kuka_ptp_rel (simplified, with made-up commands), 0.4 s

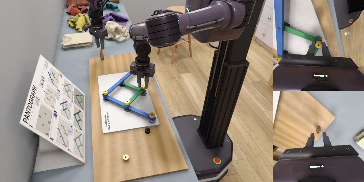R joints 100 44 -124 74 -64 14 81, 556 -344 884, 0 0 -100, 65 -76 0, 29. L joints 93 22 -116 110 -66 -6 59, 373 59 856, -1 0 -100, -89 46 1, 23. Torso joints 754. Base. Camera 540 924 1541, -12 -77 -63, -98 18 -3

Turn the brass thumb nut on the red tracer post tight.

L: PTP_REL {A1 5.10, A2 -3.09, A3 -5.77, A4 0.59, A5 5.23, A6 2.85, A7 -42.44}
L: GRIP(0.4)
